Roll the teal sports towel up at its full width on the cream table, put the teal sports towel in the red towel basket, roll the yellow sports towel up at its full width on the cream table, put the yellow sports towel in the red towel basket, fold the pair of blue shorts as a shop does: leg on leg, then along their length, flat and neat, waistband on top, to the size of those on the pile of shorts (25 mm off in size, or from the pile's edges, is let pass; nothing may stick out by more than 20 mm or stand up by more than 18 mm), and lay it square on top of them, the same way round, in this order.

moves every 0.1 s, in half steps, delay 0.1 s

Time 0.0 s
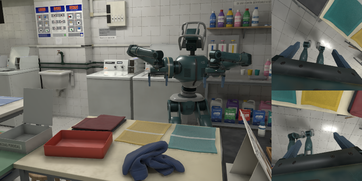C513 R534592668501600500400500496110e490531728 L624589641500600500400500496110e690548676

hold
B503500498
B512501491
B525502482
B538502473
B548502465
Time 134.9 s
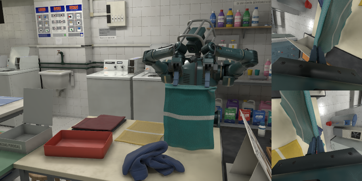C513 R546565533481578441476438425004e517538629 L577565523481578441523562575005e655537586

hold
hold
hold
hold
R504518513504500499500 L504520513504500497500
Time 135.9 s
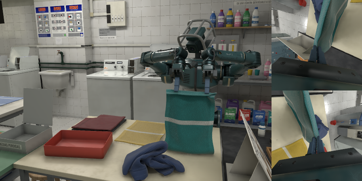C513 R548575540483583447474444421004e513540630 L580575530483583447525556579005e659539585

R516552548513500496500e479508510 L514550548513500496500
R518552548513500496500 L514550550513500496500
R518550548513500496500 L516550550513500496500
R516550548513500496500 L516550548513500496500
R516550550513500496500 L514550548513500496500
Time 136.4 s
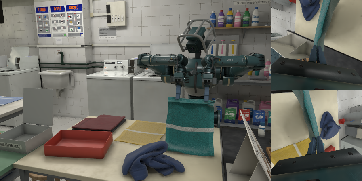C513 R552588553486589456472454416004e508543632 L584587543486589456527546585005e664542584

R516550550513500496500 L514550550513500496500
R516550550513500496500 L516550550513500496500e514512498
R516550548513500496500 L516548548513500496500e512512498
R516550548513500496500 L514548548513500496500e512512498
R516548548513500496500 L514550550513500496500e510516496
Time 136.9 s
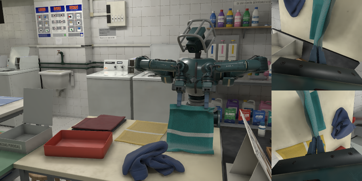C513 R556601566489594466471465411004e504547633 L588600555490594466528535589004e668546583

R516550548513500496500 L514550550513500496500e510518496
R516548548513500496500 L516548548513500496500e510518496
R516548550515500495500 L516548550513500496500e508518497
R516546550515500495500 L516546550515500495500e508520497
R516546550515500495500e494516501 L514546550515500495500e508518497
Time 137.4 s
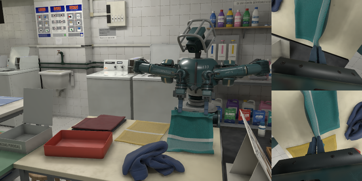C513 R560615580493598479470478407004e501554634 L592614570494597479530522593004e671552582

R518546550513500494500e494516501 L514546550515500495500
R518546550513500494500 L514546550515500495500
R516546550515500495500 L517546552515500495500
R516546550515500495500 L517546552515500495500
R516546550515500495500 L516544550513500496500
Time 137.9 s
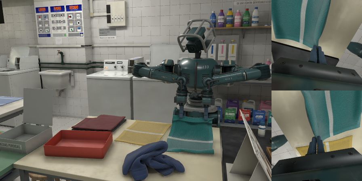C513 R564625591497599490469490405004e500558634 L596625582497599490530510595004e671556581

R516546550515500495500 L514544550513500496500
R516544550515500495500 L514544550515500495500
R516542546515500493500 L514542546517500495500
R513538542517500493500e502520498 L513538542519502495500
R513536540519500495500 L513536540519502495500
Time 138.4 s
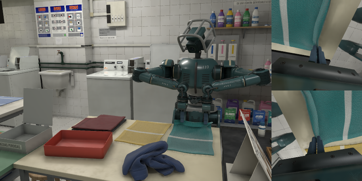C513 R568637604501600504469504405004e500565633 L600636594501600504530496595004e672563580

R512534537519500495500 L512534538519500495500
R509528527523500492500 L509528527521500492500
R504516513525500490500 L505516515525500492500
R503512508527500489500 L503512508529500491500
R503510508527500489500 L503510508527500491500
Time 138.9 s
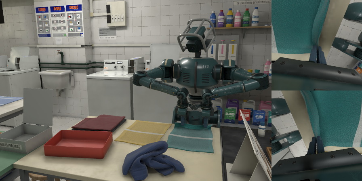C513 R570643611508597523470525408004e501571633 L602643601508597524530475592004e670569580

R503506506517500493500 L501506504515500495500
L500502502
hold
hold
R497498496510500498500 L500500498510508500500
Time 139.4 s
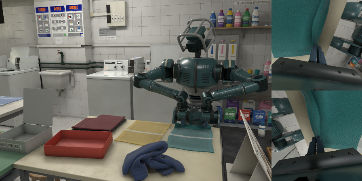C513 R571645612511594533471535411004e501575632 L602644602510594533529466589004e669573580

R497498494517500495500 L499498494521516503500
R499498492521500492500 L497498492527520504500
R499498494521498492500 L497498492525522504500
R499496494521498492500 L499498494525522504500
R497496492521500492500 L499496494525520504500
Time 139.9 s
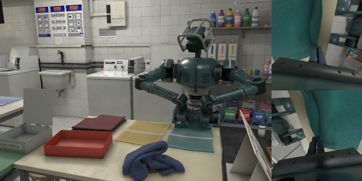C513 R570644611515587547474549417004e504577631 L602644601514587547543451576004e667576580

R496500490519500495500 L499500492523516504500
R496500488519500495500 L496500488521514505500
R496502488519500495500 L496502488521514503500e476512500
R496502488517500493500e520510489 L496502488521514503500e476514500
R496500488517500493500 L498500488521512505500e478516502
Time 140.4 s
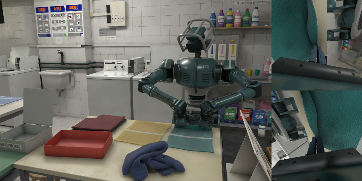C513 R570644608519576562477564427004e508582628 L601644598519576562554439558004e662581580

R496498488517500493500 L498500488521510505500e474516502
R496504488515500495500 L496504488516506499500
R496506488512500496500 L496506488511500494500
R496506488510500496500 L496506488507496491500
R496504488508500497500 L498506488507496493500
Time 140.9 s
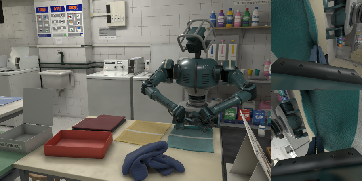C513 R568645605522567571480574436004e514585625 L600644595523566571556431546004e655584581

R497504492 L499504492503498495500
R500502498502500500500
hold
hold
L500500500
L500500500500498498500
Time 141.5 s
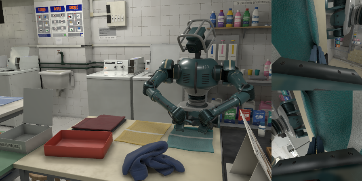C513 R568645604523564573481576438004e517586624 L600645594523564573554429545004e653586581

R499502496 L497502496499494494500
R499504492500502500510 L497504492498490490510
R496502490500502500505 L494500491494488487505
R496496490498500500511 L496496490492488487512
R499494492496500501500 L497494492490488487500
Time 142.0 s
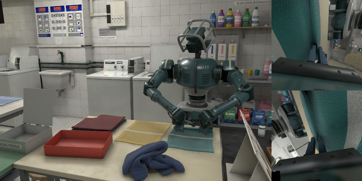C513 R567645602523565572480576438009e518586624 L599645592523565572544427552010e652585581

R499494492494500503512 L499494492490488487511
R496496490490500504500 L496496488488488490500
R496496487487500504503 L496496487485488492503
R496496487485500505500 L496496487481488495500
R496496487485500505500 L496496487481488495500
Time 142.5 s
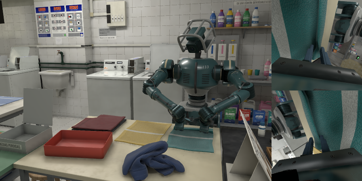C513 R567644599522571567478570432024e516584624 L598644589521571567532430564024e652583581

R494496487485500507500 L496498487481488495500
R496496487485500507504 L496498488481488495504
R499494492481500507500 L497492492478492502500e517470495
R500492498477500508500 L499490496477498506500
R498488498473500509500 L500488498475500508500
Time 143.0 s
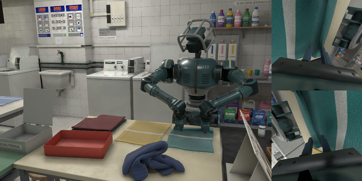C513 R566643597517582555475558422028e513580625 L597643587517582555525443578028e656577580

R498488498473500509504e472466513 L500490498473500509504
R500488498475500508500 L499486496473500509500
R500488498475500508500 L500488498475500508500
R500488498475500508500 L498488498475500508500
R500488500473500509500 L498488498473500509500
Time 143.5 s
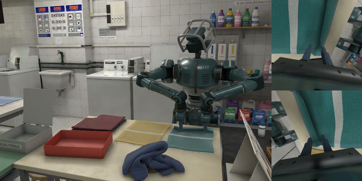C513 R566640596511594534471535411032e506572628 L597640586510593534528464589032e663570579

R503494506473500509500 L501492506473500509500e523474502
R504500512473500509503 L504498513473500509503e519472503
R505504517473500511500 L505504517473500509500
R505504517473500511500 L507504517473500509500
R507504517473500511500 L507504515473500509500
